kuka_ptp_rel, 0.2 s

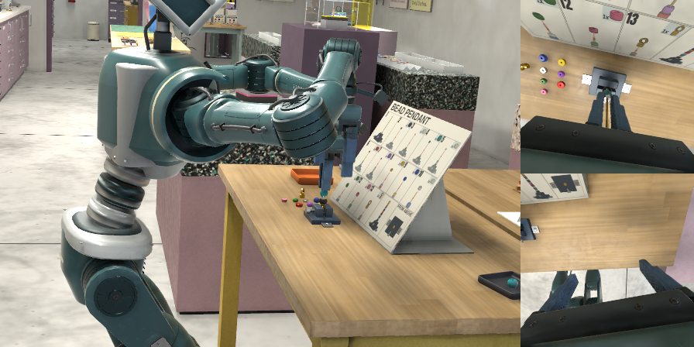R joints 116 78 -89 131 -67 107 -123, 297 -301 1054, 0 -1 -100, 0 -100 1, 110. L joints 94 11 -93 92 -86 88 -109, 423 -24 937, 0 0 -100, -18 -98 0, 13. Torso joints 358. Base. Camera -395 -1645 1383, 36 90 -23, 93 -36 6

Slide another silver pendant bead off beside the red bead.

L: PTP_REL {A1 0.00, A2 -0.04, A3 0.00, A4 -0.08, A5 0.02, A6 0.02, A7 -0.04}
L: GRIP(9.4)
